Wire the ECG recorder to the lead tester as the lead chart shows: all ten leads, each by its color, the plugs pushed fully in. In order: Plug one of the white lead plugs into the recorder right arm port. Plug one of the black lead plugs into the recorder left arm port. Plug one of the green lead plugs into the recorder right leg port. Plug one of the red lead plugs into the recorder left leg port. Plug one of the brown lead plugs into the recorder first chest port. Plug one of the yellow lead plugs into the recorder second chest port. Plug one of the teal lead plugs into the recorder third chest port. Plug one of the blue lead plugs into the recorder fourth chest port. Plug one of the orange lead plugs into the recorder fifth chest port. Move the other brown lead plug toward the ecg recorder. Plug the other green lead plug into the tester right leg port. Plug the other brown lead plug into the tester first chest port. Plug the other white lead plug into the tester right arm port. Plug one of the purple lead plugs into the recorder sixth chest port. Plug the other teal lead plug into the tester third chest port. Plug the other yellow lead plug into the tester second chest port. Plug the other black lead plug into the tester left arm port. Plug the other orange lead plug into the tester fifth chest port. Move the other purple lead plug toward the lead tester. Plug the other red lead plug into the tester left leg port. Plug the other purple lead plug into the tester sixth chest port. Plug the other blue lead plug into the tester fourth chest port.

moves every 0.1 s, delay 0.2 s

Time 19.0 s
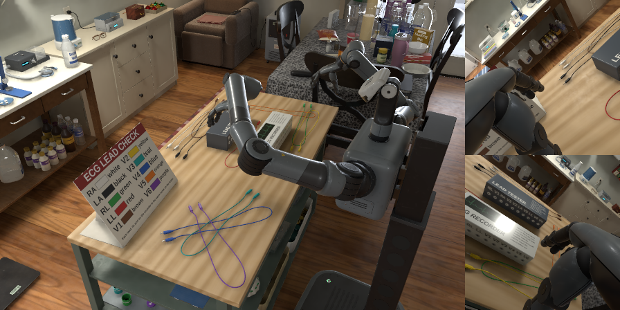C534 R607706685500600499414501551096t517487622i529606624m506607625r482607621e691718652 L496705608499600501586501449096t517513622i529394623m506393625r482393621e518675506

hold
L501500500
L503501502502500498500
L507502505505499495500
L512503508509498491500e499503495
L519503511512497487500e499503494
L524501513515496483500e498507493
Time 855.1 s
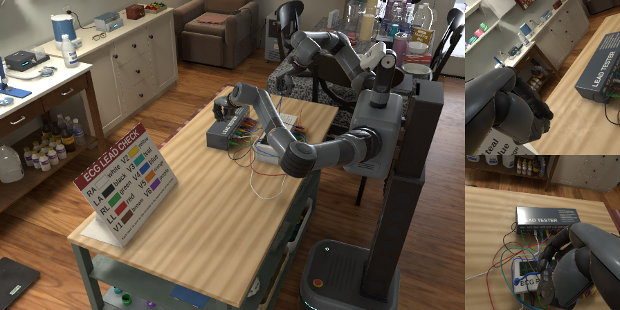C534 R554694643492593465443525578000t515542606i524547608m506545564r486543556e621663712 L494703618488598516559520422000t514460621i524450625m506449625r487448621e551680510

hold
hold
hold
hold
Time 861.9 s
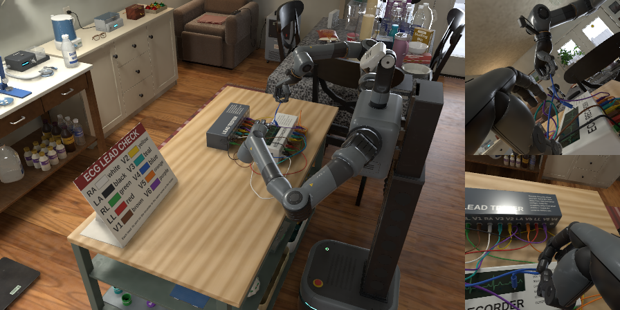C534 R559726690492593465443525578000t515542606i524547608m506545564r486543556e661675721 L536740641523566572480575437065t516494623i527412625m506413625r484413621e555728513

L499500500
hold
hold
R501502502
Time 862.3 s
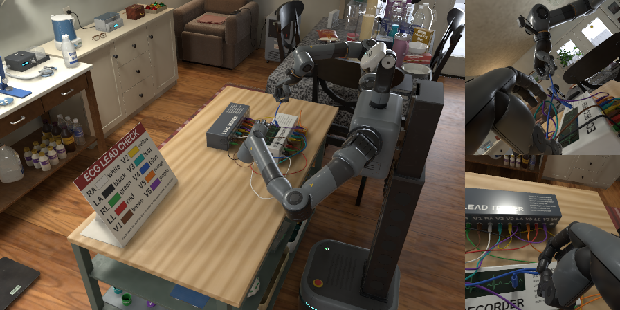C534 R559726690492593465443525578000t515542606i524547608m506545564r486543556e661675721 L536740641523566572479575437065t516494623i527412625m506413625r484413621e555728513

R502505505
R503507507
R503508508
R503508509
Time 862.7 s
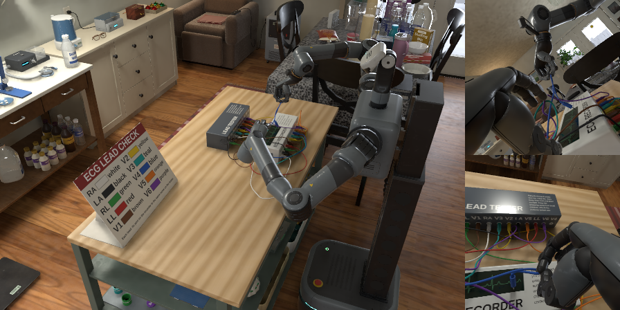C534 R560727691492593465443525578000t514542606i524547608m506545564r486543556e661675721 L536740641523566572479575437065t516494623i527412625m506413625r484413621e555728513

R504509510
R505509510
R504509509
R504509509
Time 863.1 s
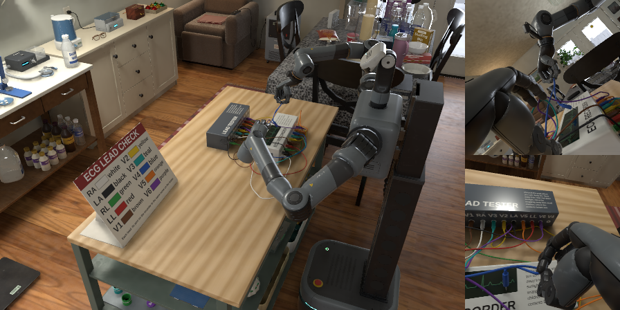C534 R561731695492593465443525578000t514542606i524546608m506545564r486543556e664675720 L536740641523566572479575437065t516494623i527412625m506413625r484413621e555728513

R503509509
R503507508
R502505506
R502503503
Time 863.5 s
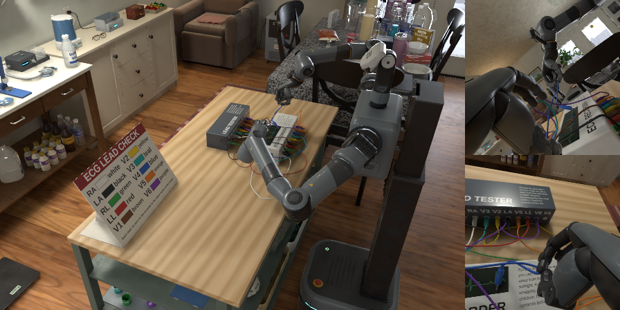C534 R563735699492593465443525578000t514542606i524546608m506545564r486543556e667675720 L536740641523566572479575437065t516494623i527412625m506413625r484413621e555728513

hold
hold
hold
hold
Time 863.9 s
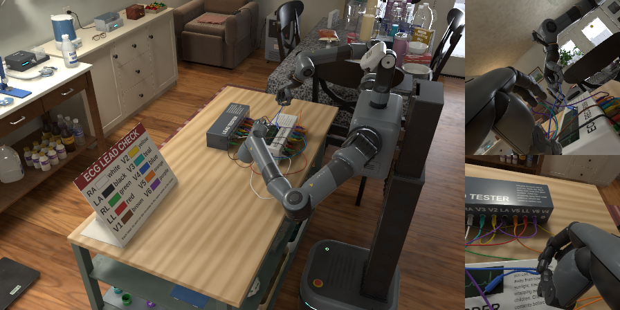C534 R563736701492593465443525578000t514542606i524546608m506545564r486543556e668675719 L536740641523566572479575437065t516494623i527412625m506413625r484413621e555728513

L500503499
L500507498501500499500
L500510497
L500511497501500500500
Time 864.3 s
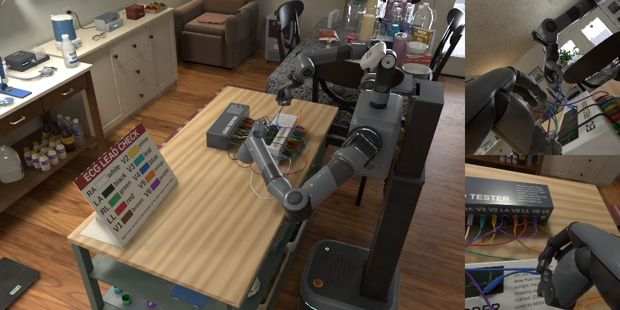C534 R563736701492593465443525578000t514542606i524546608m506545564r486543556e668675719 L536741641523566572479575437065t516494623i527412625m506413625r484413621e555728513

L500512497502500500500
L500514497502500499500
L500515497502500499500
L500515497502500499500
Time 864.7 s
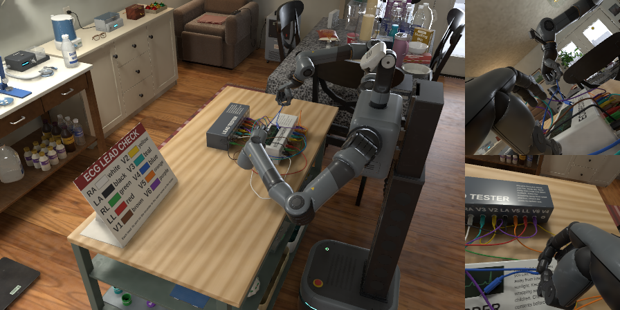C534 R563736701492593465443525578000t514542606i524546608m506545564r486543556e668675719 L536747640524564573480577439065t516494623i527412625m506413625r484413621e557732512

L500515497e505508502
L500514499502500500500e504507502
L501514501502500500500
L502513503502500499500
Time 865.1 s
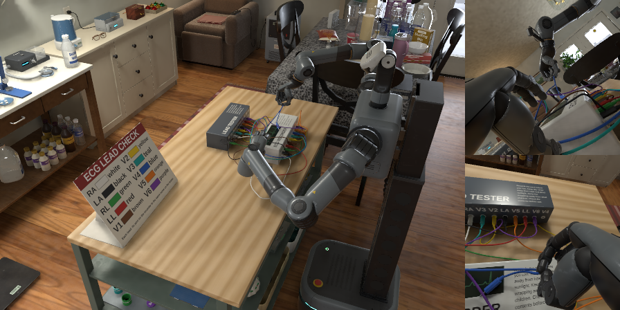C534 R563736701492593465443525578000t514542606i524546608m506545564r486543556e668675719 L536753638525562575481579441065t516494623i527412625m506413625r484413621e560737513

L503509506
L503506509501500499500
L504503509501500500500
L504501508501500500500
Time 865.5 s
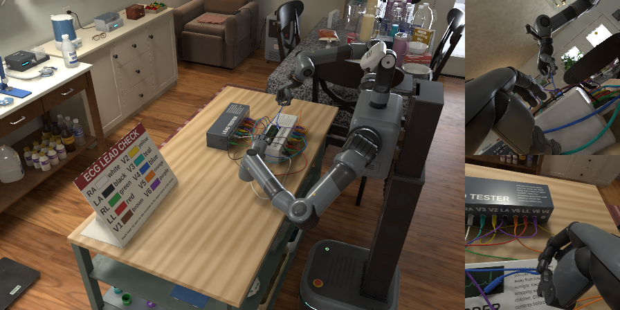C534 R563736701492593465443525578000t514542606i524546608m506545564r486543556e668675719 L537758640525559576482581444065t516494623i527412625m506413625r484413621e562741515

L502500505
hold
hold
L500496499501500500500
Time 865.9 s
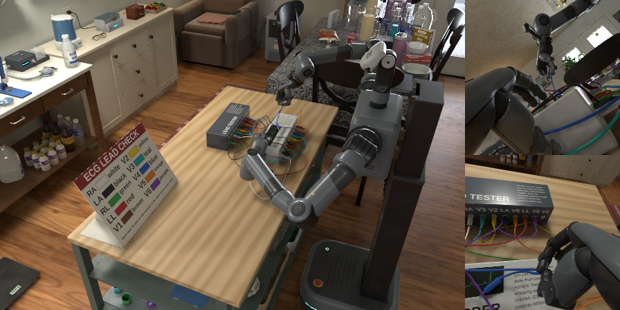C534 R563736701492593465443525578000t514542606i524546608m506545564r486543556e668675719 L538758643525558577482581445065t516494623i527412625m506413625r484413621e562743517

L500492498503500500500
L500490498503500499500
R500500500 L500488498503500499500
L499486498503500499500
L499485498504500499500e506507502
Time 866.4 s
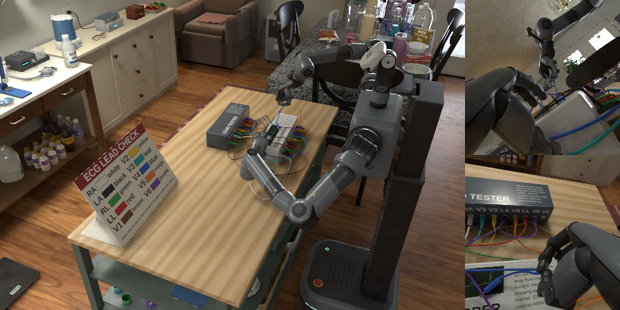C534 R563736701492593465443525578000t514542606i524546608m506545564r486543556e668675719 L538756643526556579482583447065t516494623i527412625m506413625r484413621e562743517

L499484498504500498500
L500484498504500498500
L500483498505500499500
L501484498505500499500t501499501e505506502
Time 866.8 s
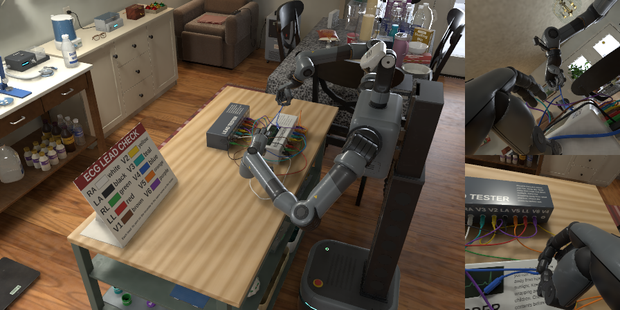C534 R563736701492593465443525578000t514542606i524546608m506545564r486543556e668675719 L538749642527551582484586451066t516495623i527412625m506413625r484413621e564745517

L501490499e504505502
hold
L500499499t502497500
hold
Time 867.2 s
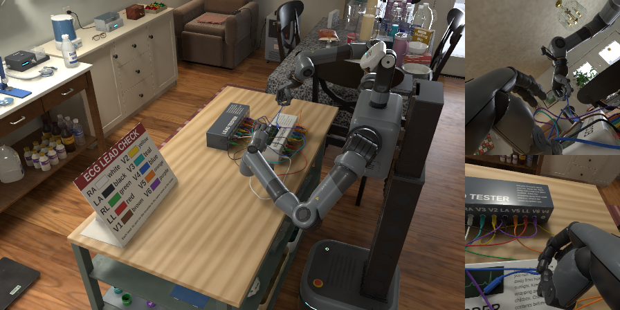C534 R563736701492593465443525578000t514542606i524546608m506545564r486543556e668675719 L538743642527546584485589456066t516495624i527412625m506413625r484413621e566747518

L500498499t501499500i500501500m500503500r500503500
L501493499501500499500t500494500i499507500m500508500r501508500
L501486499503500498500t500489500i499511500m500512500r501512500
L502484500504500498500i499510500m500512500r501512500e504507503
L503484500504500499500t502490500i499511500m500512500r501512500e507510506
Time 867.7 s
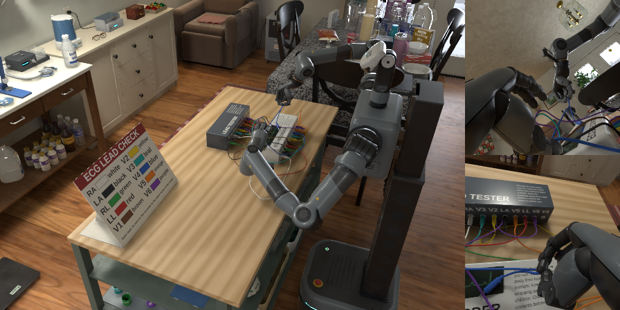C534 R563736701492593465443525578000t514542606i524546608m506545564r486543556e668675719 L538741641528545585486590458060t516493624i527416625m506418625r484418621e566747517

L502486500504500499500t501490500i499511500m500505500r500505500e506508505
L501489500503500499500t500490500i499506500m500505500r500505500
L502490501503500499500t500500499m500501500r500504500
L502491501502500499500t500494498i499507498m500506499r501509500
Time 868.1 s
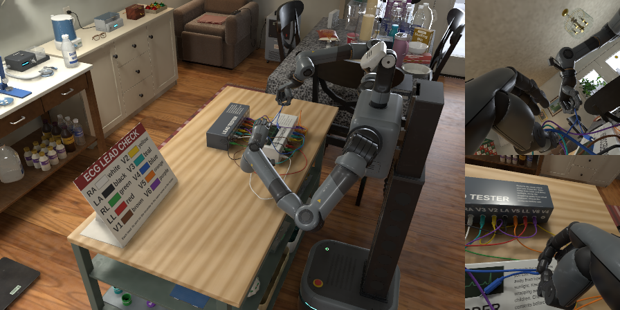C534 R563736701492593465443525578000t514542606i524546608m506545564r486543556e668675719 L539734641529539588488592463034t517480624i526430625m506430625r485430621e568750519

L501494500t500498500i500502500m500502500r500501500
Lt500496500i500501500
Lt500497500
Lt500493499i500505499m500503499r500504500
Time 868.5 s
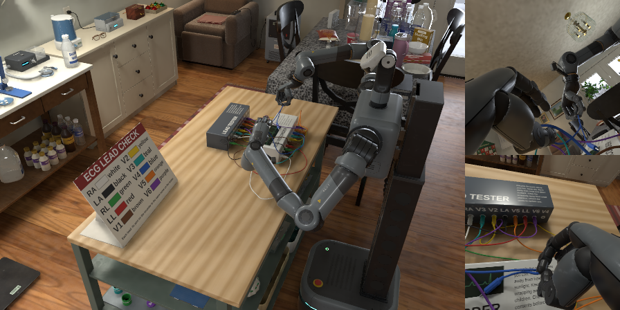C534 R563736701492593465443525578000t514542606i524546608m506545564r486543556e668675719 L539731642529537588489593465025t517476623i525435625m506434624r486436621e568750520

Lt500499500i500499500m500500499r500499500
Lt500500501i500499500m500499500r500499500
hold
hold
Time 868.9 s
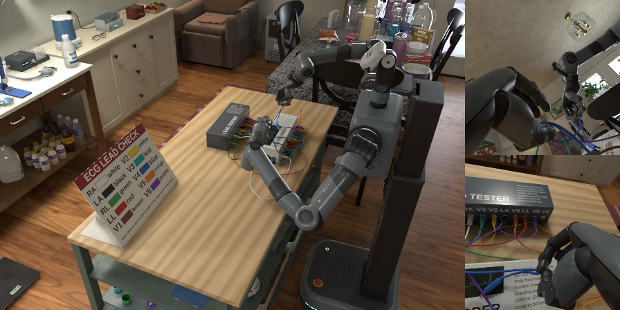C534 R563736701492593465443525578000t514542606i524546608m506545564r486543556e668675719 L539731642529537588489593465021t517472623i525435624m506435624r486435621e568750520

hold
R501502503500499500500
R502504507500497500500
R503506510500497500500
R504507512500497500500
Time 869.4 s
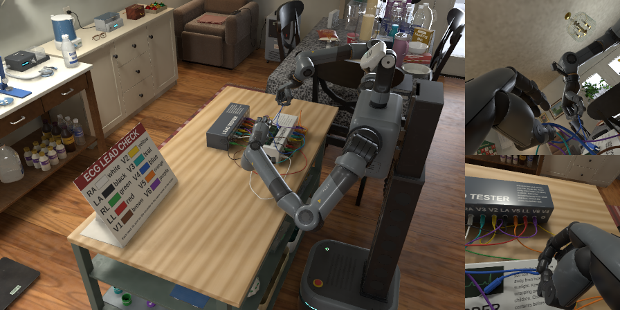C534 R563737701492593465442525578000t514542606i524546608m506545564r486543556e668675719 L539731642529537588489593465023t517473624i525434625m506433624r486434621e568750520

R504508512500496500500
R504508512500496500500
R504509514500495500500
R504509515500495500500
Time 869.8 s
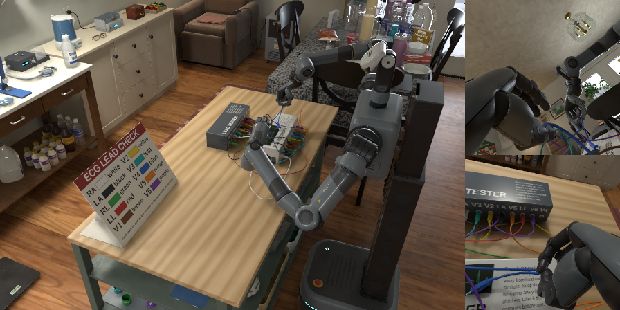C534 R565739706494593464439525575000t514542606i524546608m506545564r486543556e670674719 L539731642529537588489593465023t517473624i525434625m506433624r486434621e568750520

R504509516500495500500
R504509517500495500500
R504509517500495500500
R502508516500496500500
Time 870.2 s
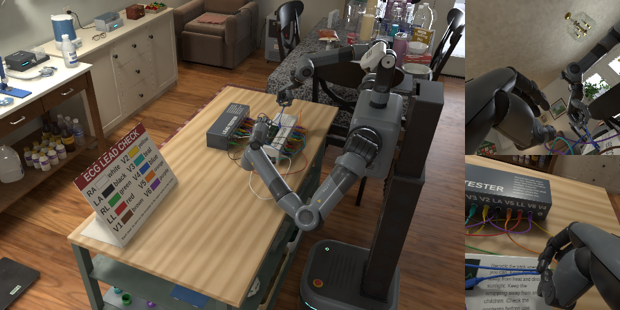C534 R567744713497593464433525570000t514542606i524546608m506545564r486543556e672675718 L539731642529537588489593465023t517473624i525434625m506433624r486434621e568750520

R501506510500498500500
hold
L500500500
R501499500
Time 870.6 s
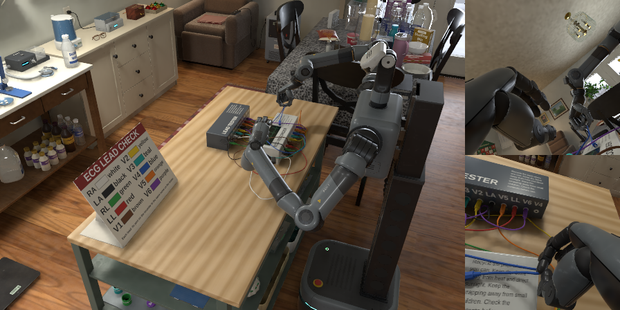C534 R568747719499593464429525566000t514542606i524546608m506545564r486543556e672675718 L539731642529537588489593465023t517473624i525434625m506433624r486434621e568750520

hold
hold
R499503507500497500500
R499506513500495500500
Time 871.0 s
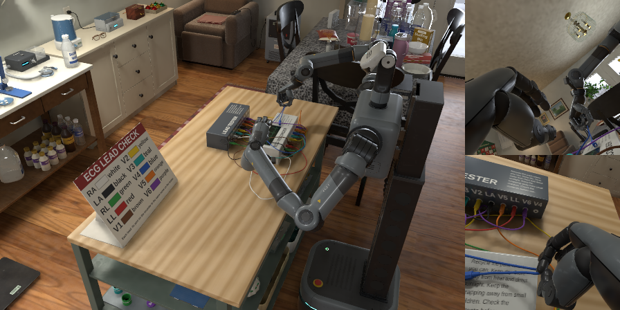C534 R568747719499593464429525566000t514542606i524546608m506545564r486543556e672675718 L539731642529537588489593465023t517473624i525434625m506433624r486434621e568750520

R498507515500495500500
R496507515500496500500
R495506513500496500500
R495505511500496500500
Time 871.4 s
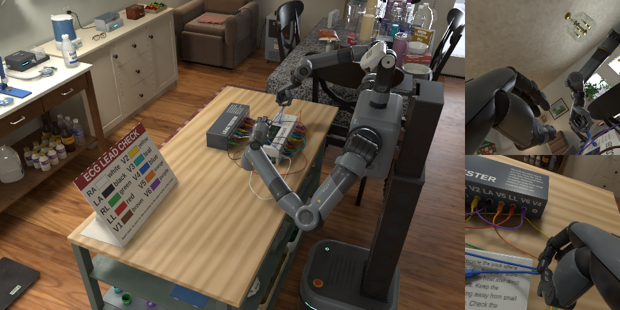C534 R567749723501593464426525562000t514542606i524546608m506545564r486543556e671676719 L539731642529537588489593465023t517473624i525434625m506433624r486434621e568750520

R495505511501497500500
R495505509501498500500
R496503505500499501500
hold
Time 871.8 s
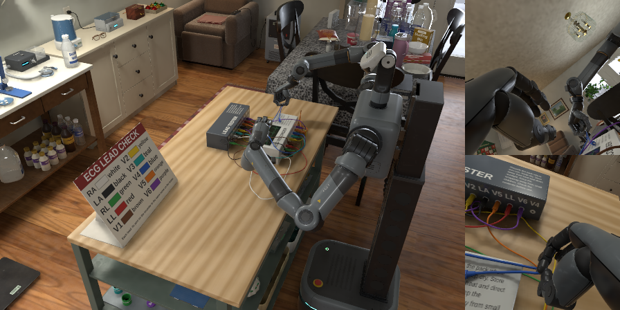C534 R565751729503593464422525557000t514542606i524546608m506545564r486543556e668678721 L539731642529537588489593465023t517473624i525434625m506433624r486434621e568750520

R500499500500500500500
hold
hold
Ri499487489 L493490492495495501500t500496500i500503500m500503500r500503500
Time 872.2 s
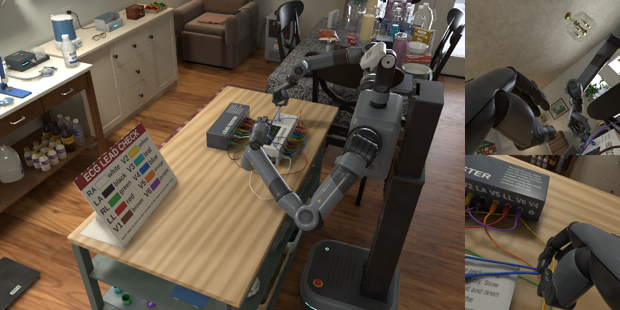C534 R564752730503593464421525556000t514542606i524546608m506545564r486543556e666679721 L539731642529537588489593465023t517473624i525434625m506433624r486434621e568750520

R500501500t505508495i500494493m500500502r500499502 L485480484489489503500t500494500i500505500m500505500r500505500
Rt503495501i501508500m500499507r500499505 L479475481484485504500t500494500m500505500r500505500
R501501500t501487502i501517501m500500508r500497507 L476476482481482503500t500494500i500505500m500505500r501506500e482426457
Rt501484503i502519502r500498507 L476478485481482502500t500494500i500505500m500505500r500506500e484411463
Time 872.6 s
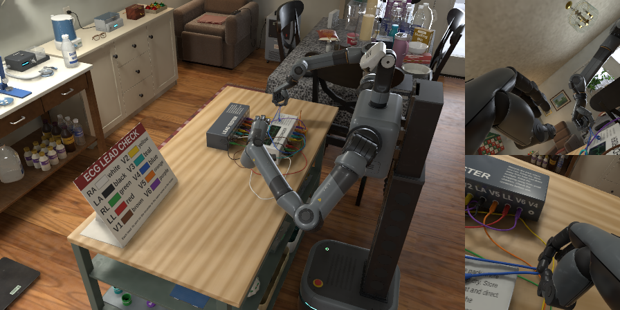C534 R564752730503593464421525556000t514542606i524547607m506545564r486542557e666679721 L535727638521544587490590457018t517470624i525436625m506436625r486436621e566744513

Rt502485502i501516501m500500505r500499505 L478483488483483501500t500494500i500505500m500505500r501506500e490406477
Rt502494500i501506501 L481487490485486500500t500494500i499505500m500505500r501506500e496416488
Rt501500499i500500501r500501502 L483489491488488500500t500494500i499505500m500505500r500505500
R501497501 L486491493491490499500i500505500m500505500
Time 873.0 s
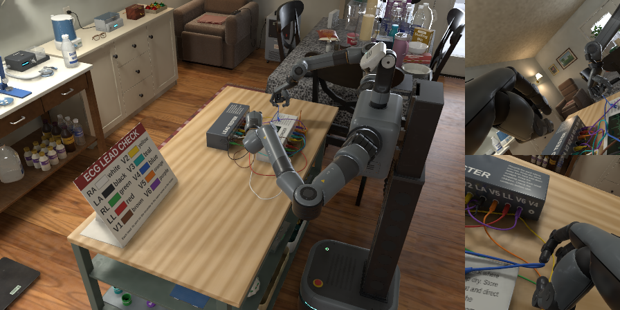C534 R564753730504593464421525556011t516527608i526566609m506544572r487540565e666679721 L525719631499567574502574433005t517463624i524442625m506442625r487443621e559708498

R501493501i500498500 L488492494493492499500t500494498i500503499m500502499
R501485496501498502500 L489494494493493499500t501489496i499507498m500503499
R501478490501496503500 L488494495491492498500m500503499
R501478487501496504500 L480490493487487496500t501493497
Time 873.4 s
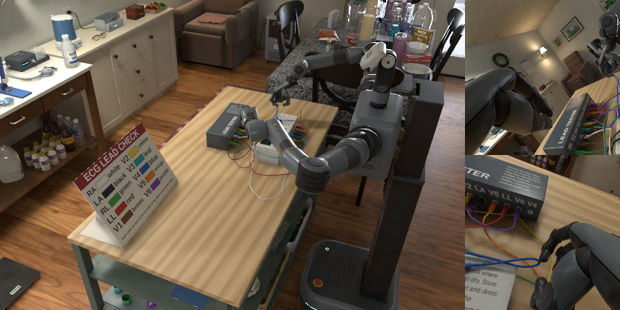C534 R564751731503593464421525557011t517527607i526566609m506544575r487541567e667679721 L518715628489577562514563424000t517458624i524446625m506447625r487448621e561684498

R501482487501496504500 L471486490483482495500t501498499i500503499m500501500
R501485489502496504500 L464484489481480493500
R501487490501496504500 L462484490482480492500
R501492493 L464485490484483492500t501496499
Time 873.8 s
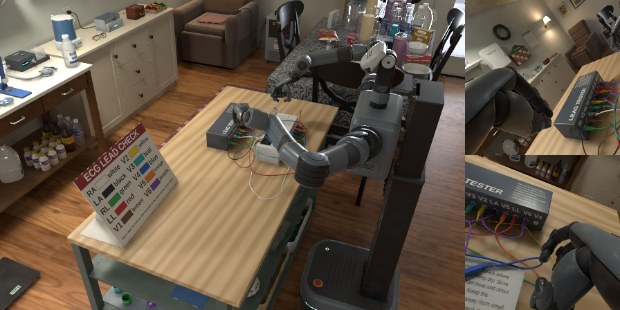C534 R565742726500594466417519552011t517527607i526566609m506544575r487541567e671676719 L509711624484588544532547418000t516458623i524447625m506448625r487448621e559681500

R500497497500499501500 L470488491488487493500i500503499
L482493494493493496500
hold
hold
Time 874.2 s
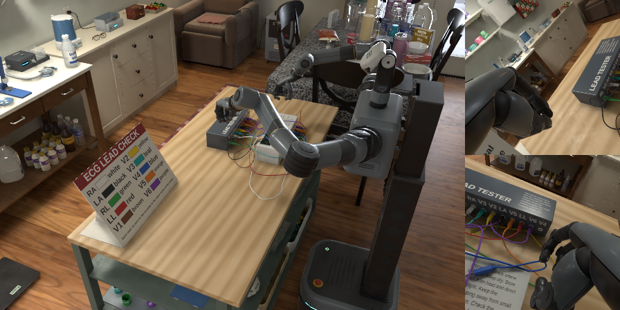C534 R565739723498595467414515549011t517527607i526566609m506544575r487541567e674674717 L494705619487597519557523421000t516458624i524447625m506448625r487448621e552678509

hold
hold
Li500502499
hold
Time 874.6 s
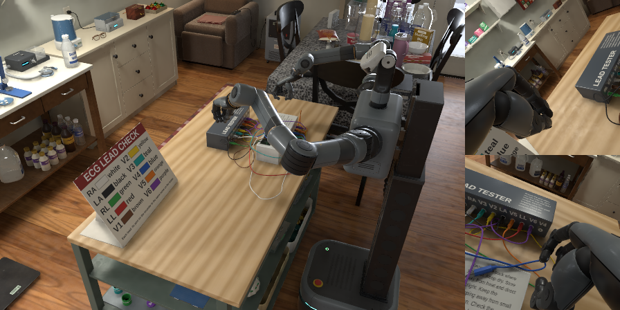C534 R565739723497595467414515549011t517527607i526566609m506544575r487541567e674674717 L493704618488598516559520422000t516458624i524447625m506448625r487448621e551678510

hold
hold
hold
hold
